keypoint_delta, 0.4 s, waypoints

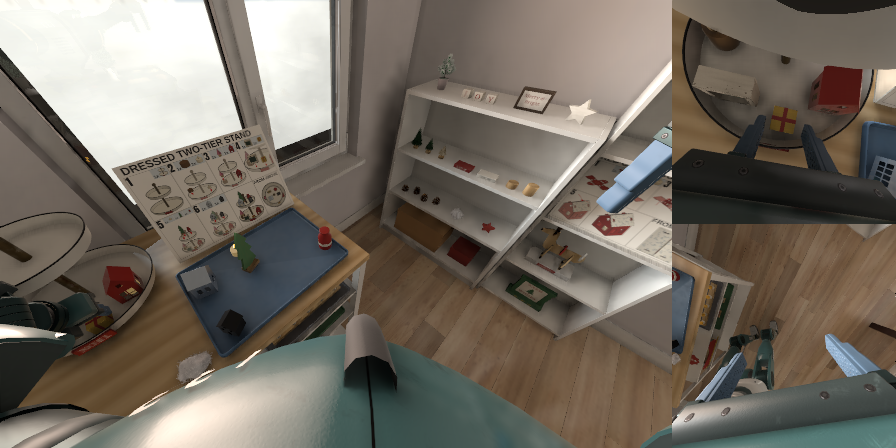R 362 155 181, 0 100 0, 99 0 -11, 110. L -550 505 193, -34 87 36, 73 0 69, 50. Base. Head 6 46. Camera 579, 0 72 70, 100 0 0

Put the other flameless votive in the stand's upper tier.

L547469539506507495501506481 E500499
